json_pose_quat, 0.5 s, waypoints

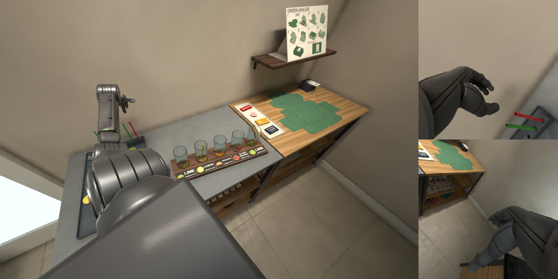R 386 -389 1311, 0 0 -100, 100 0 0, 81, tips 13 -10 103, 18 89 104, 3 90 105, -11 90 102, -24 88 86. L 158 846 1128, -12 20 -97, -41 -90 -14, 25, tips 13 -21 105, 20 -58 106, 5 -58 105, -8 -34 55, -18 -33 50. Base. Head 50 48. Camera 101 62 1586, 43 51 -74, 76 -64 0
{"right": {"position": [0.386, -0.389, 1.311], "rotation": [0.001, -0.707, -0.707, 0.000], "gripper": 0.081, "thumb": [0.013, -0.010, 0.103], "index": [0.018, 0.089, 0.104], "middle": [0.003, 0.090, 0.105], "ring": [-0.011, 0.090, 0.102], "little": [-0.024, 0.088, 0.086]}, "left": {"position": [0.158, 0.846, 1.128], "rotation": [0.087, -0.971, 0.206, 0.078], "gripper": 0.025, "thumb": [0.013, -0.021, 0.105], "index": [0.020, -0.058, 0.106], "middle": [0.005, -0.058, 0.105], "ring": [-0.008, -0.034, 0.055], "little": [-0.018, -0.033, 0.050]}, "base": [0.000, 0.000, 0.000], "head": [0.870, 0.839]}

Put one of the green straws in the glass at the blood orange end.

{"right": {"position": [0.387, -0.390, 1.310]}, "left": {"position": [0.108, 0.843, 1.075], "rotation": [-0.002, -0.992, 0.125, 0.001], "thumb": [0.012, -0.020, 0.105]}}
